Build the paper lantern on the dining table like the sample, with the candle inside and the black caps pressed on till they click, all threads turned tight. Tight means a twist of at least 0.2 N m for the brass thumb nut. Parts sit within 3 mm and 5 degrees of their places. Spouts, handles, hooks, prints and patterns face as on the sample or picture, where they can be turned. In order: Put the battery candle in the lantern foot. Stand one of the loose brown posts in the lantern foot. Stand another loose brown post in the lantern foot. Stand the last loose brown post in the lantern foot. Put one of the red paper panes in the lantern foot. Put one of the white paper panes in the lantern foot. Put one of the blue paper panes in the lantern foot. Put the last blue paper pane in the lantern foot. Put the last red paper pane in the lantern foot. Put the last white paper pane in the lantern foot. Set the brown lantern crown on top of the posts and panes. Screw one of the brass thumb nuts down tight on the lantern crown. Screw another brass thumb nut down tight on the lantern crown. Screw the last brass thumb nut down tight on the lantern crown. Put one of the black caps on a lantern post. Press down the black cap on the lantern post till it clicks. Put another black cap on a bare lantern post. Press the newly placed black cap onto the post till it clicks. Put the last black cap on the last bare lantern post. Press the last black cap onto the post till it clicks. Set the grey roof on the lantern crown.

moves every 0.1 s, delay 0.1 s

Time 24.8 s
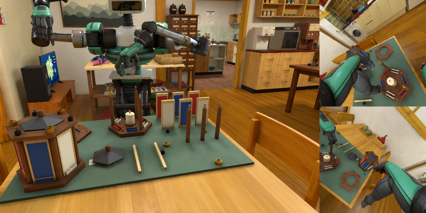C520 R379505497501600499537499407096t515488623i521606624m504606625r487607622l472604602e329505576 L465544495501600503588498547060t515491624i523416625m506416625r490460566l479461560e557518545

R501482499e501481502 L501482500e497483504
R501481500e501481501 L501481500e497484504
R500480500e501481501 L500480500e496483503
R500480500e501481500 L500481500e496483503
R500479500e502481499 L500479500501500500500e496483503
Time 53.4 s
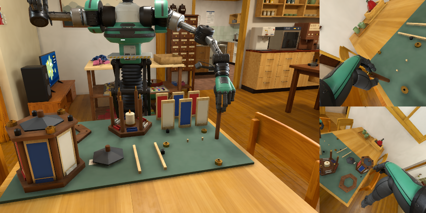C520 R379478497501600500536500407096t515488623i521606624m504606625r487607622l472604602e331479575 L564578465500600500504500600017t516467624i522434625m504435624r490460566l479461560e566505569

Lt502487498i499508498m500507498
Lt502486496i499509497m501508496
Lt501483494
Lt499482493
Lt498483494
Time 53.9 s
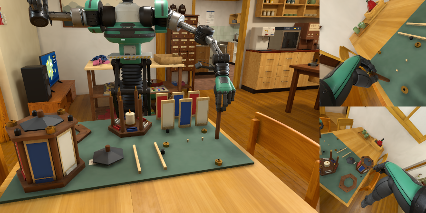C520 R379478497501600500536500407096t515488623i521606624m504606625r487607622l472604602e331479575 L564578465500600500504500600008t518461624i522438624m504439623r490460566l479461560e566505569

hold
hold
L500493500
L500486500
L499480500
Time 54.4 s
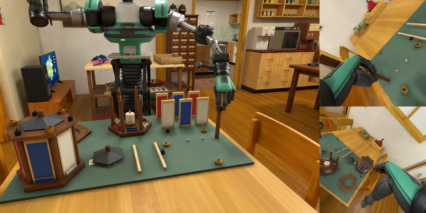C520 R379478497501600500536500407096t515488623i521606624m504606625r487607622l472604602e331479575 L564577465500600500504500600008t518461624i522438624m504438623r490460566l479461560e566505570

L495477501e507489504
L483476503e508488505
L467479505e507490505
L456486507
L451491508
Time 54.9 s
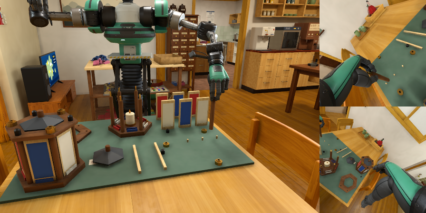C520 R379478497501600500536500407096t515488623i521606624m504606625r487607622l472604602e331479575 L554566466500600500504500600008t518461624i522438624m504438623r490460566l479461560e570499572

L448494509
L447495509
L448496509
L448496509
L448496510
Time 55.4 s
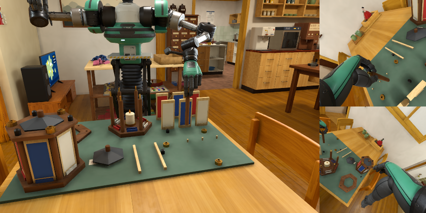C520 R379478497501600500536500407096t515488623i521606624m504606625r487607622l472604602e331479575 L527563471500600500504500600008t518461624i522438624m504438623r490460566l479461560e569501571

L448496512500501500500e490505488
L450496515
L451495519501501501500
L454496525
L458496530
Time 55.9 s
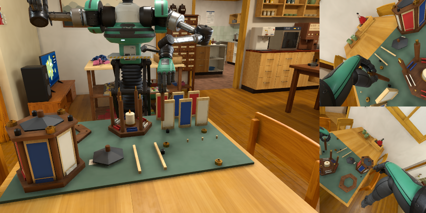C520 R379478497501600500536500407096t515488623i521606624m504606625r487607622l472604602e331479575 L500561480499600500505500600008t518461624i522438624m504438623r490460566l479461560e563505565

L465499535
L472502537
L480509531
L486515522
L493516511
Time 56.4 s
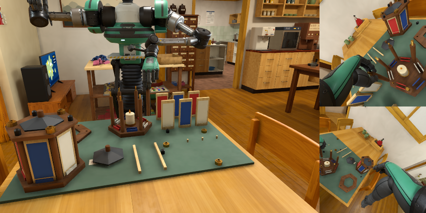C520 R379478497501600500536500407096t515488623i521606624m504606625r487607622l472604602e331479575 L485562497499600500505500600008t518461624i522438624m504438623r490460566l479461560e561509565

L498513504e499502500
L500508501
L500502500
hold
hold
hold
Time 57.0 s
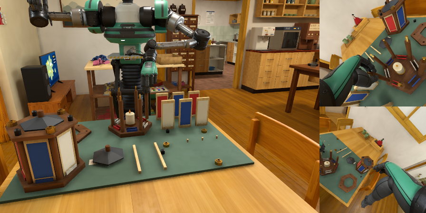C520 R379478497501600500536500407096t515488623i521606624m504606625r487607622l472604602e331479575 L484567499499600501505499600008t518461624i522438624m504438623r490460566l479461560e560511566

L500501500500500499500
L500503500
L500504500
L500505501
L500505501
L500505500
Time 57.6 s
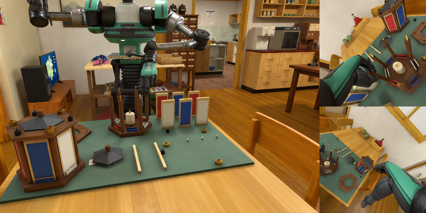C520 R379478497501600500536500407096t515488623i521606624m504606625r487607622l472604602e331479575 L484569499500600501505499600008t518461624i522438624m504438623r490460566l479461560e560512566

L500505500
L500505500
L500504500
L500504500500500499500
L500504500
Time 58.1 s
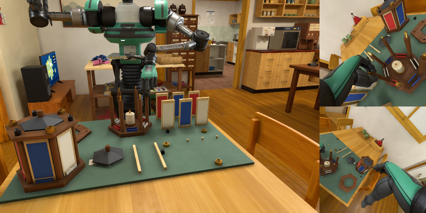C520 R379478497501600500536500407096t515488623i521606624m504606625r487607622l472604602e331479575 L484571499499600501505499600008t518461624i522438624m504438623r490460566l479461560e560513566

L500505500
hold
hold
hold
L500501500
hold
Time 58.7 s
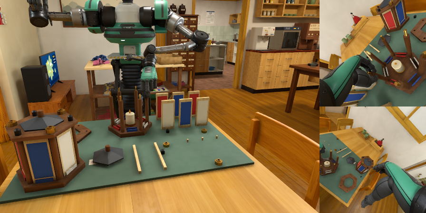C520 R379478497501600500536500407096t515488623i521606624m504606625r487607622l472604602e331479575 L484573499500600501505499600008t518461624i522438624m504438623r490460566l479461560e559514566

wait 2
L501500501t499492497i499504498m500504498
L501499501t500499500i500501500m500501500
L500498500t500501500i500499500m500499500
Lt500502500i500499500m500498500
Lt500502500i500498500m500498500
L500499500t500502500i500497500m500497500
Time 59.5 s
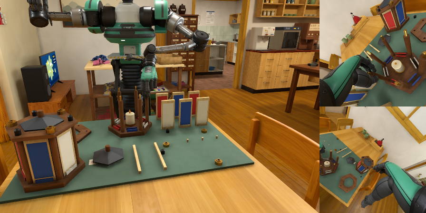C520 R379478497501600500536500407096t515488623i521606624m504606625r487607622l472604602e331479575 L484573499500600501505499600012t518463625i522436625m504436623r490460566l479461560e559513566

L500493500t499512500i500491501m501490501
L500487500t498513500i501492501
L500481500i501495500m502494501
L500478500i501500500m502499501
L500475500t499502500i501502500m501502501
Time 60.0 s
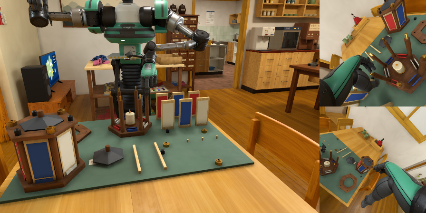C520 R379478497501600500536500407096t515488623i521606624m504606625r487607622l472604602e331479575 L484568499500600501505499600034t516476625i523428625m505426624r490460566l479461560e560512566

L500474501m501503500e503489496
L500478500i500501500m500503500
L500485500m500501500
L500492500
hold
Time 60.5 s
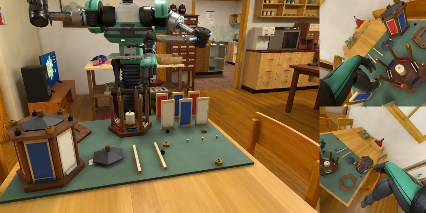C520 R379478497501600500536500407096t515488623i521606624m504606625r487607622l472604602e331479575 L484557499500600501505499600033t516477625i524429625m506429625r490460566l479461560e561508564

hold
hold
B500498501
B499491506
B498481512
B498471518
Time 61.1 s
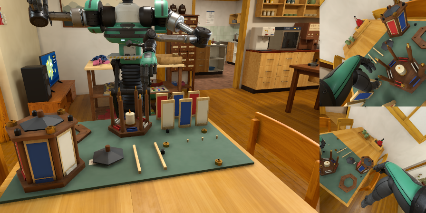C520 R379478496500600500537500407096t515488623i521606624m504606625r487607622l472604602e330479574 L484556499500600501505499600033t516477625i524429625m506429625r490460566l479461560e560508565

L495499501500500500500 B497463522
B497456526
B497453529
B497452530
B496453530
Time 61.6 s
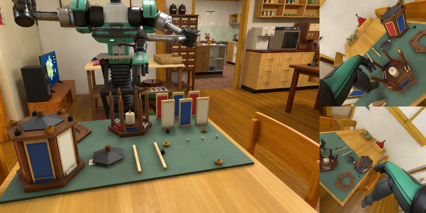C520 R368478491501600500545499411096t515488623i521606624m504606625r487607622l472604602e313479564 L472556503500600501496499600033t516477625i524429625m506429625r490460566l479461560e543508575

B497455528
B497460524
B497467520
B498476515
B499486509
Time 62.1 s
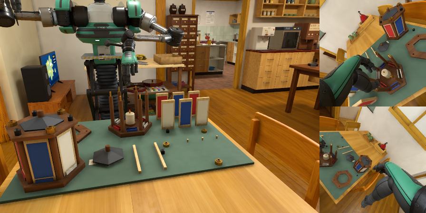C520 R357479484501600500553499415096t515488623i521606624m504606625r487607622l472604602e296479552 L459556506500600501487499599033t516477625i524429625m506429625r490460566l479461560e524508584

hold
hold
hold
hold
hold
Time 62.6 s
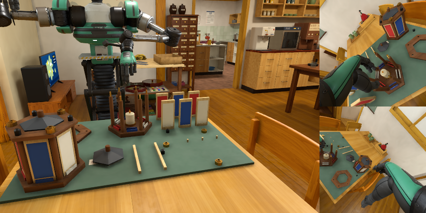C520 R357478483501600500554500416096t515488623i521606624m504606625r487607622l472604602e293479550 L459556506500600501485499599033t516477625i524429625m506429625r490460566l479461560e521508586

hold
hold
hold
hold
hold
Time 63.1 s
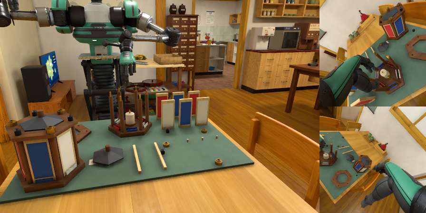C520 R356478483501600500554500416096t515488623i521606624m504606625r487607622l472604602e293479550 L458556506500600501485499599033t516477625i524429625m506429625r490460566l479461560e521508586

L506501502t499499499i500501500m500501500
L514502504
L526504508500499500500t500499500
L536505512
L544507514500498501500
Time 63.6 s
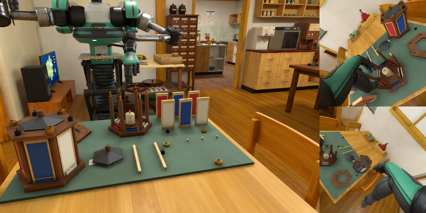C520 R356479483501600500554500416096t515488623i521606624m504606625r487607622l472604602e293479550 L464557508500600501485499599031t515477624i524430625m506430625r490460566l479461560e524506590

L547507514
L547507515499498500500
L547508515
L544510514500498500500
L541512512
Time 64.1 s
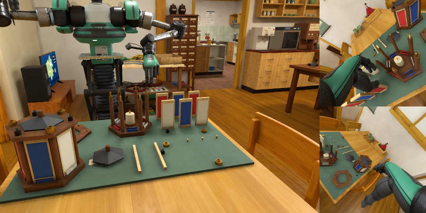C520 R356478483501600500554500416096t515488623i521606624m504606625r487607622l472604602e293479550 L488561515499600500482500598031t515476625i524430625m506430625r490460566l479461560e532496609

L531516509500499500500
L522518506500499500500
L511516504
L504512502
L501507500
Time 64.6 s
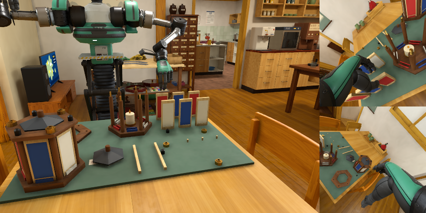C520 R356478483501600500554500416096t515488623i521606624m504606625r487607622l472604602e293479550 L502569520499600500480499598031t515476625i524430625m506430625r490460566l479461560e533492617

hold
L499500500
hold
hold
hold
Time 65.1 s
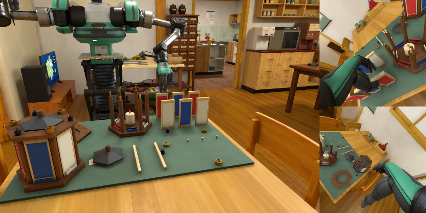C520 R356478483501600500554500416096t515488623i521606624m504606625r487607622l472604602e293479550 L502571520499600500480499598031t515476625i524430625m506430625r490460566l479461560e533493616

L500504500
L500508500
L500512501499500500500
L501514501
L501513500
L500510499
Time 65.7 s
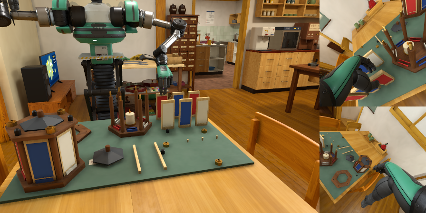C520 R356478483501600500554500416096t515488623i521606624m504606625r487607622l472604602e293479550 L503576520499600500480500598031t515476625i524430625m506430625r490460566l479461560e533495616

L500506500
hold
hold
hold
Lt500492501i499503501m498504501
Lt500490499i498507498m498507497
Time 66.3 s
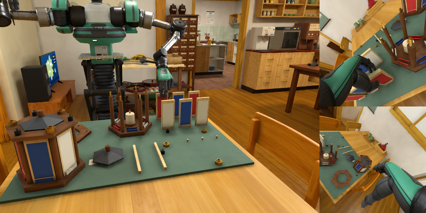C520 R356478483501600500554500416096t515488623i521606624m504606625r487607622l472604602e293479550 L503579520499600499480500598031t515476625i524430625m506430625r490460566l479461560e532496615

Lt501488498i499507498m498507497
Lt502486497i499507498m500507497
Li500506498m500506498
Lt501491498i499506498m500506498
Lt501489497i499507498m500506497
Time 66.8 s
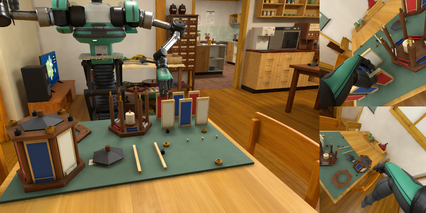C520 R356478483501600500554500416096t515488623i521606624m504606625r487607622l472604602e293479550 L503579520499600499480500598008t516462624i522439624m504439622r490460566l479461560e532496615

Lt500488497
Lt500486496
Lt500485495
Lt500486495
hold
L500499500
L500493500
L500485500
L500478500
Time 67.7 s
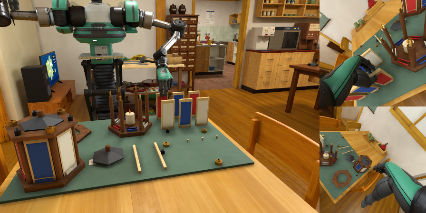C520 R356478483501600500554500416096t515488623i521606624m504606625r487607622l472604602e293479550 L502578520499600500480500598007t516461624i521439624m504439622r490460566l479461560e532496615

L499471500500502500500
L497461500500504500500
L495453501501506500500
L490448502501507501500
L485448502500507501500
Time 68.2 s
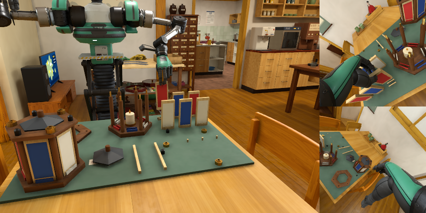C520 R356478483501600500554500416096t515488623i521606624m504606625r487607622l472604602e293479550 L502560520499600500484500599007t516461624i521439624m504439622r490460566l479461560e534489619

L477451503500508500500
L469456504501509500500
L460466505501509500500
L453475506501509500500e501504483
L449484507501509501500
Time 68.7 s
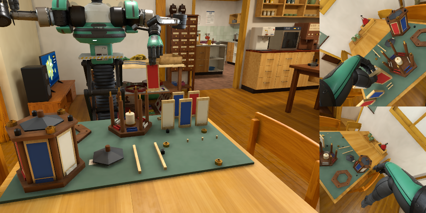C520 R356478483501600500554500416096t515488623i521606624m504606625r487607622l472604602e293479550 L488536522499600500499500600007t516461624i521439624m504439622r490460566l479461560e534485619

L447489507500509501500
L446492506500509501500
L446491503500510500500
L447490497501510500500
L448489489501510501500
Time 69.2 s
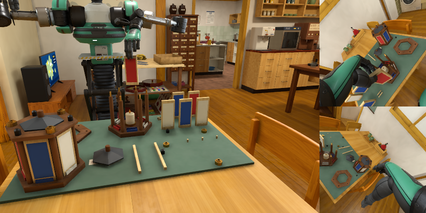C520 R356478483501600500554500416096t515488623i521606624m504606625r487607622l472604602e293479550 L460530525499600501517499599007t516461624i521439624m504439622r490460566l479461560e532492602

L454488477501510501500e475510446
L461488466500510500500e474503450
L472488457500510500500
L481489452500510501500
L490490448500510501500
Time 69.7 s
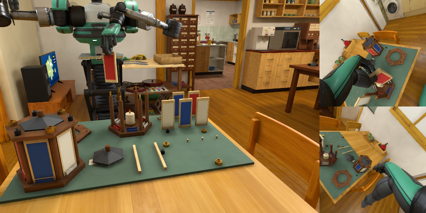C520 R356478483501600500554500416096t515488623i521606624m504606625r487607622l472604602e293479550 L438524512499600503535498594007t516461624i521439624m504439622r490460566l479461560e519496575

L494491447500510501500
L496492446499509501500
L498496446499509501500
L501510451499509501500
L505527459499509501500
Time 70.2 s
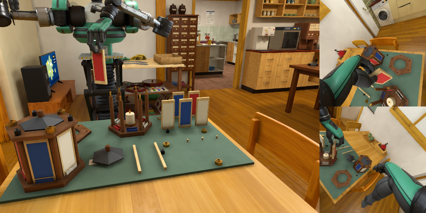C520 R356478483501600500554500416096t515488623i521606624m504606625r487607622l472604602e293479550 L433520484499600504551497586007t516461624i521439624m504439622r490460566l479461560e505494560

L510542473499509500500
L514550486499508500500
L516554496500508501500e502519508
L515554501500508501500
L514551505499507500500
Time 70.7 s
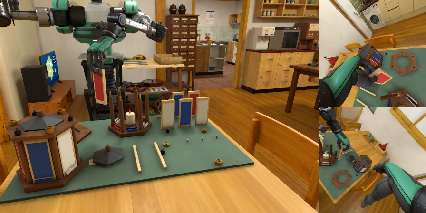C520 R356478483501600500554500416096t515488623i521606624m504606625r487607622l472604602e293479550 L437541471499600504564497577007t516461624i521439624m504439622r490460566l479461560e499501558

L513549507500506500500
L511541507500505500500
L508533506500504500500
L506523505499503500500
L504515504500502500500
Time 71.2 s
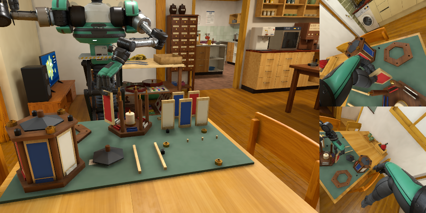C520 R356478483501600500554500416096t515488623i521606624m504606625r487607622l472604602e293479550 L443564474499600504572498569007t516461624i521439624m504439622r490460566l479461560e499510563

L502507502
hold
hold
hold
hold
L504499504500502500500
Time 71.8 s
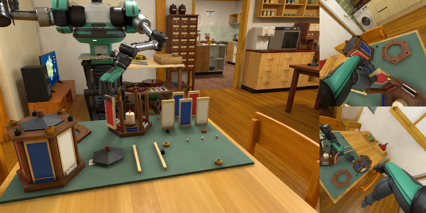C520 R356478483501600500554500416096t515488623i521606624m504606625r487607622l472604602e293479550 L444568475499600504573498568007t516461624i521439624m504439622r490460566l479461560e499512564

L507499507500504500500
L509500508501504500500
L510500509501503500500
L510501509
L509501507
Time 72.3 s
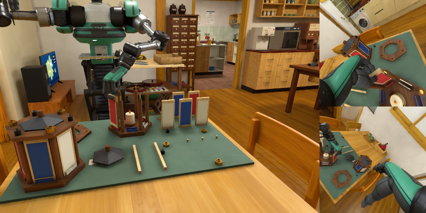C520 R356478483501600500554500416096t515488623i521606624m504606625r487607622l472604602e293479550 L448568479499600505577497564007t516461624i521439624m504439622r490460566l479461560e502512566

L505501504
hold
hold
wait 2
L500500501
L500502501500500499500
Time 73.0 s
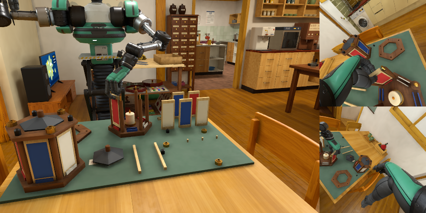C520 R356478483501600500554500416096t515488623i521606624m504606625r487607622l472604602e293479550 L450569480499600505577497564007t516461624i521439624m504439622r490460566l479461560e504513568

L500505501
L500505500
L500505500
L500505500
L500505500
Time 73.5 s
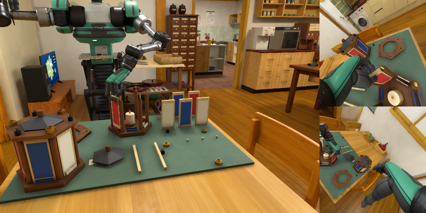C520 R356478483501600500554500416096t515488623i521606624m504606625r487607622l472604602e293479550 L450571481500600505577497564007t516461624i521439624m504439622r490460566l479461560e503513568

L500505500
L500504500
hold
hold
hold
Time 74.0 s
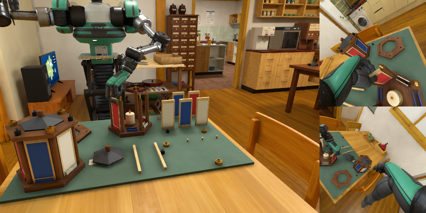C520 R356478483501600500554500416096t515488623i521606624m504606625r487607622l472604602e293479550 L450573480500600505577497564007t516461624i521439624m504439622r490460566l479461560e503514568

Lt500493498i500503499m500503499
L500499500t501500500i500501500m500501500
Lt500501500i500499500m500499500e501496498
Lt500501500i500498500m500498500
Lt500501500i500497500m500497500
L500499500t500502500i500497500m500497500
L500492500t499511500i501492501m501492502
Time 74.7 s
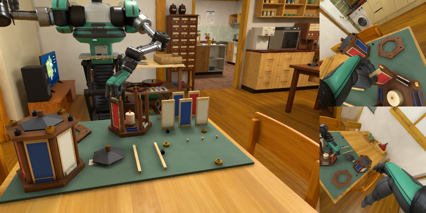C520 R356478483501600500554500416096t515488623i521606624m504606625r487607622l472604602e293479550 L450573480500600505577496564012t516463625i522436624m503437622r490460566l479461560e503513568

L500485500t499512500m502492502
L501478500500498500500i502496501m502494502
L504474501500494500500i501500500m502499501
L515471503500489500500m501502501
L526473505499484499500t500501500
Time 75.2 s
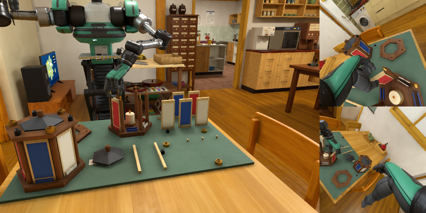C520 R356478483501600500554500416096t515488623i521606624m504606625r487607622l472604602e293479550 L451565480500600505575497567031t515475625i523429625m506428624r490460566l479461560e506510568

L534481506499482499500
L538491507499482500500
L539500507499482500500
L538503506499481499500m500499500
L536505506500481499500e515494519
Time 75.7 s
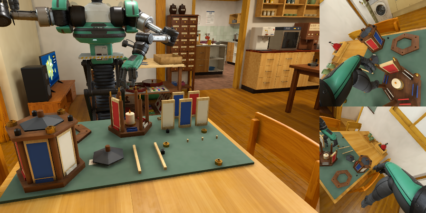C520 R356478483501600500554500416096t515488623i521606624m504606625r487607622l472604602e293479550 L468557483499600503550498586031t515476625i523430625m506431625r490460566l479461560e517507578

L535506506500481500500
L536505506499481500500
L536505506499482499500
L537506507499482499500
L537507507499482500500
